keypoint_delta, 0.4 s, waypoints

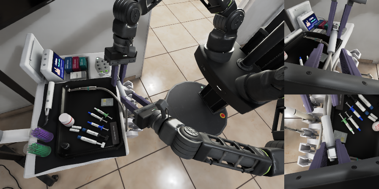R -58 486 327, -14 92 -37, -80 -32 -51, 22. L -4 477 248, -61 39 69, 79 32 51, 42. Camera 1364, 8 87 49, 100 -10 0

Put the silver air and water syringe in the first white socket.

R518507469503497499518517533 L536484468483529467506557454
